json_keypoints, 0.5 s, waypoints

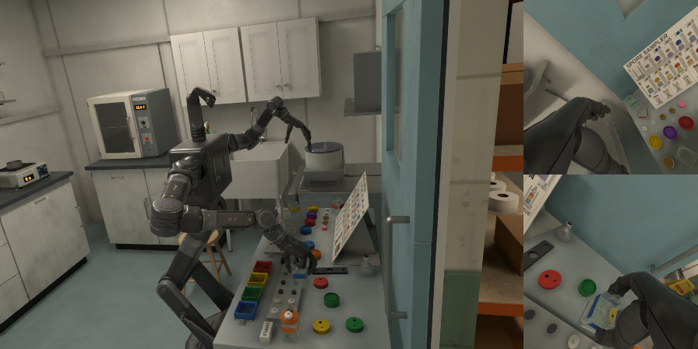R 458 -381 156, 1 0 -100, 100 4 1, 49, tips 15 14 125, 24 78 125, 7 79 126, -10 43 56, -22 42 51. L 351 419 404, 0 0 -100, -100 0 0, 96, tips 15 12 123, 21 -106 124, 4 -106 125, -13 -107 122, -28 -104 102. Base. Camera 654 -1438 867, -25 91 -32, 97 23 -10
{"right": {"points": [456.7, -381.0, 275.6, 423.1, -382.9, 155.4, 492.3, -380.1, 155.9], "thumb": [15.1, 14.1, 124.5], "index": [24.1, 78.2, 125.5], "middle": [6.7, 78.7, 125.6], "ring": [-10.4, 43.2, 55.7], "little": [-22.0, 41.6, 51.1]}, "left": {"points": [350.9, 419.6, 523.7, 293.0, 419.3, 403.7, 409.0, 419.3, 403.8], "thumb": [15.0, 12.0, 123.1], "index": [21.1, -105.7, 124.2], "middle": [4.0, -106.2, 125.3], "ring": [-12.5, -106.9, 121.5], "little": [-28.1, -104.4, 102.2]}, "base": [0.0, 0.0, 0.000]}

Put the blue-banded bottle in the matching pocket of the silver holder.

{"right": {"points": [288.0, -426.8, 262.1, 261.3, -427.4, 142.0, 315.3, -426.8, 142.1], "thumb": [16.0, 28.3, 122.6], "index": [22.7, 70.7, 124.6], "middle": [6.5, 71.6, 124.3], "ring": [-10.1, 42.7, 55.9], "little": [-21.6, 41.5, 51.1]}, "left": {"points": [349.2, 419.6, 524.3, 291.4, 419.3, 404.3, 407.4, 419.3, 404.4]}, "base": [0.0, 0.1, 0.000]}
